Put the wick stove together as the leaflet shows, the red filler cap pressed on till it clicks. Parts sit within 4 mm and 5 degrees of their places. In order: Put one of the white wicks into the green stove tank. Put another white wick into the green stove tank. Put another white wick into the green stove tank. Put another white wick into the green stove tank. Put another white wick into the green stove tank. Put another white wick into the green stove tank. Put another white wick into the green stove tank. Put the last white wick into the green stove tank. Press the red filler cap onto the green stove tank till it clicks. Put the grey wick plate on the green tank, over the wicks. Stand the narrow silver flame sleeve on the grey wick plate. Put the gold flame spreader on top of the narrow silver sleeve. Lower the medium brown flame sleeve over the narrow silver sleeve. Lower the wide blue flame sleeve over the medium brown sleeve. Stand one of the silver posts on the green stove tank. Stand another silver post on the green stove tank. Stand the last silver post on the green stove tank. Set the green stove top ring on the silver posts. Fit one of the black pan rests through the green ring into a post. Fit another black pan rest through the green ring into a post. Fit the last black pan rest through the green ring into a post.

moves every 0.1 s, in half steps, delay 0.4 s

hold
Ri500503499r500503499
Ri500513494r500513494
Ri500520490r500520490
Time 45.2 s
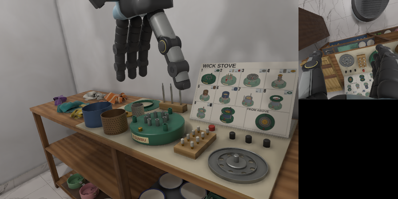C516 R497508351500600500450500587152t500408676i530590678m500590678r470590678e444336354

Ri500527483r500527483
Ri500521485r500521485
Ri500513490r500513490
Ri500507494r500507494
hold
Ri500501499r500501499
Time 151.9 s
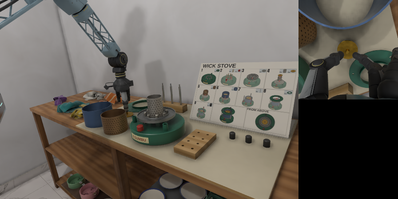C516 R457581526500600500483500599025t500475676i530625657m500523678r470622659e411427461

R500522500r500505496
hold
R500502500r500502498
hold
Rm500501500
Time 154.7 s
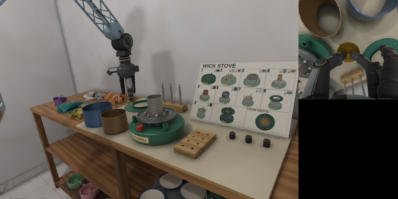C516 R471556503501600501483499599007t500483675i530597675m500514677r470597675e415406439

R552442414e501470447
R554444414e503472448
R556446412e507476448
R554460414e508484455
R543496430
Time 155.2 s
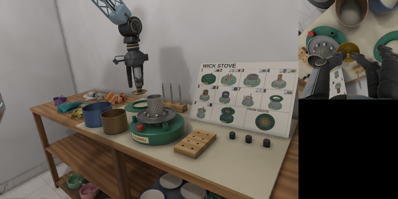C516 R484541481501600501483500598007t500483675i530595676m500514677r470595676e416397423

R529538450
R516554476
R508546491
R498522500
R498508500500500500500
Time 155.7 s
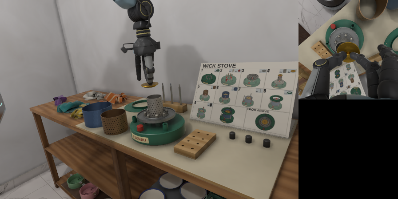C516 R497534461500600501483500598007t500483675i530595676m500514677r470595676e420394414

hold
hold
R500502498
R501504494498500500500
R503508494
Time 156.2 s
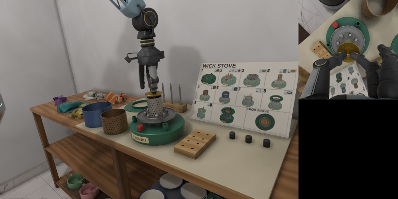C516 R498542459500600500483500599007t500483675i530595676m500514677r470595676e423397415

R502510498
R500512500
R498512500
hold
hold
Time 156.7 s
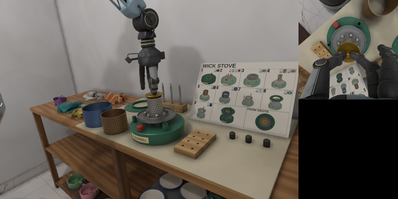C516 R499543458500600499483501599007t500483675i530595676m500514677r470595676e424397416

hold
Rt500512495m500481492
Rt500504499m500493498
Rt500499500m500501500
hold
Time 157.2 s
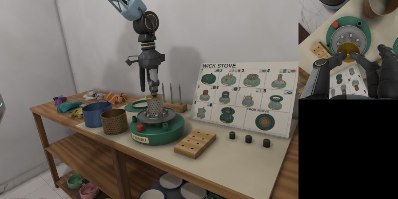C516 R499545458500600499483501599009t500483675i530595676m500515678r470595676e425398416

R500502500t500499500
Rm500500499
Rt500497500m500502500
Rt500493500i500510495m500507500r500510495
Rt500491500i500519490r500517491
Rt500491500i500522486r500517490
R500500500t500493501m500504501r500515490
R500490500t500495501i500510492r500512491
R500480500t500501500i500508494m500499500r500511492
R500472500t500507498i500501499m500491497r500502499
R500474500t500512497i500493505m500484495r500492506
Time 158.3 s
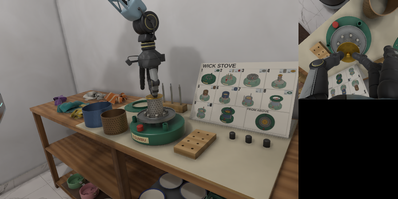C516 R499545458500600499483501599025t500473675i530614665m500522677r470611667e425398416

R502484500t500501500i500502498m500502501r500502498
R500494500i500506495m500508503
Rt500496502
hold
hold
